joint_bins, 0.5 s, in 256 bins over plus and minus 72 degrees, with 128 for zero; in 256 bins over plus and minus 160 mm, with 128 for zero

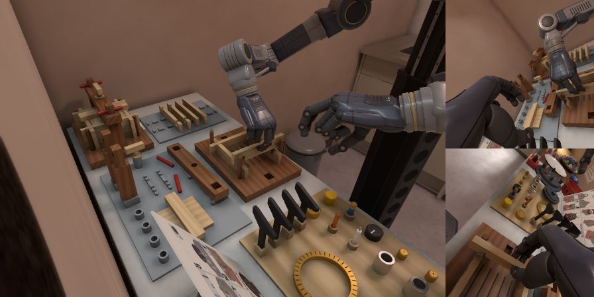R joints 18 59 -60 76 80 -88 -54, 473 0 110, 0 -6 -100, -20 98 -6, 7, tips 14 34 124, 23 56 126, 6 56 125, -10 43 56, -22 42 51. L joints 81 60 -68 114 94 -60 -25, 463 206 255, 33 -34 -88, -61 63 -47, 46, tips 15 -16 124, 24 -78 125, 6 -78 125, -10 -40 66, -22 -39 60. Torso joints 585. Base. Camera 788 543 549, -29 -75 -59, -93 36 0

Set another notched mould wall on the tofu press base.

128 120 125 124 123 134 122 0 128 128 128 128 128 128 128 128 128 128 128 128 128 128 128 128 128 128 128 128 128 128 124 128 128 128 128 128 128 128 128 128 128 128 128 128 128 128 128 128 128 128
